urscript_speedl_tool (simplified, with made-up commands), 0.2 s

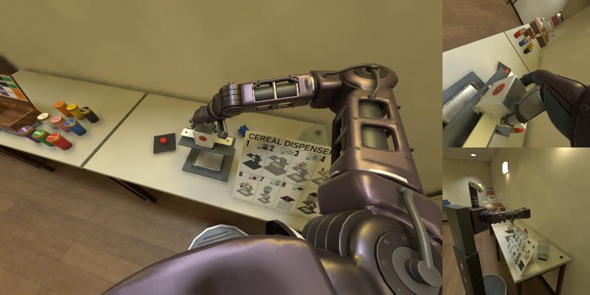R -57 409 359, 7 97 25, -96 0 27, 64, tips 12 2 105, 20 79 106, 5 78 105, -8 35 47, -19 35 43. Base. Camera 641, 0 83 56, 100 0 0

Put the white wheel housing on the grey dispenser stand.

speedl(in_tool([0.005, -0.001, 0.021, -0.03, 0.06, 0.01]), a=5)
rq_move(99)
set_thumb([0.000, 0.000, 0.000])
set_index([0.000, 0.000, 0.000])
set_middle([0.000, 0.000, 0.000])
set_ring([0.000, 0.000, 0.000])
set_little([0.000, 0.000, 0.000])
set_base([0.000, 0.000, 0.00])
